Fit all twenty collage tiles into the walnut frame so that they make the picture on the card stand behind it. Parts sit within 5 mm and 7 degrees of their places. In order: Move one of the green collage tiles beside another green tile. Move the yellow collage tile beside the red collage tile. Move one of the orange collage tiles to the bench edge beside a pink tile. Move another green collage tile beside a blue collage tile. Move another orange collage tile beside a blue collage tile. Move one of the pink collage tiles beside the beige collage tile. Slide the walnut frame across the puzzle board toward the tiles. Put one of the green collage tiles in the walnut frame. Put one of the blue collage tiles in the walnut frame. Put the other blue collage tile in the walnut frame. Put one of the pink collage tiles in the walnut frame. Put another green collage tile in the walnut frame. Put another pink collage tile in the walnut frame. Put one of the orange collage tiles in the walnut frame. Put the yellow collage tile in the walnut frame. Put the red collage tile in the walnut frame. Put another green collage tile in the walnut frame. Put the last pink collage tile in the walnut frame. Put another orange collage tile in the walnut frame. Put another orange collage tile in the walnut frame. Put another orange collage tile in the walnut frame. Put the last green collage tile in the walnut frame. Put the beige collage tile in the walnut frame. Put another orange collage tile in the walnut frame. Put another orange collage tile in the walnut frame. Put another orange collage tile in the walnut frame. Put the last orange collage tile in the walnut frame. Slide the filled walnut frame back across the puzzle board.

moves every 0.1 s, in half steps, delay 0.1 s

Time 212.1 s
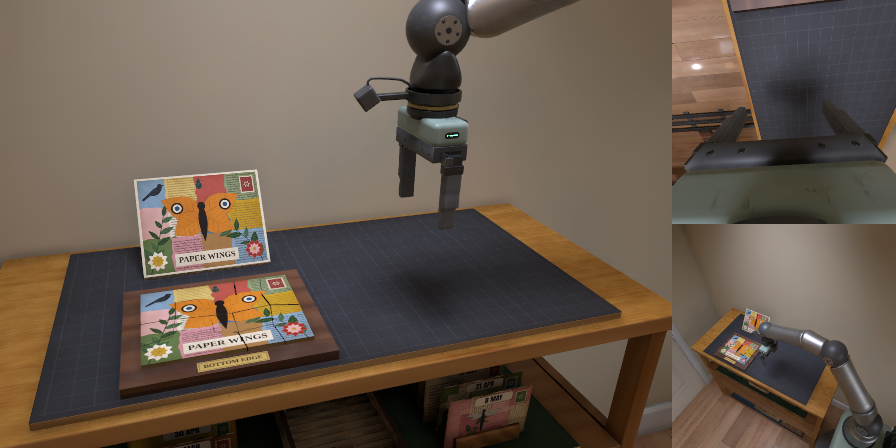C523 R531572429500600500470500595110e617489444

done
